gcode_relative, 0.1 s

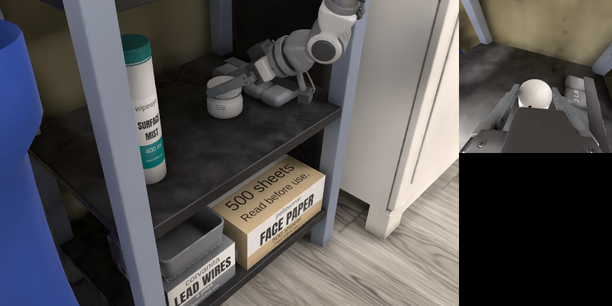R 698 76 492, 81 22 -55, 27 -96 0, 68. Camera 101 628 925, 58 -55 -60, -70 -72 -2

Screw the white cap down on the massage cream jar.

G91 G1 X-0.8 Y-0.3 Z0.0 A-0.1 B0.0 C-4.2 S56.7
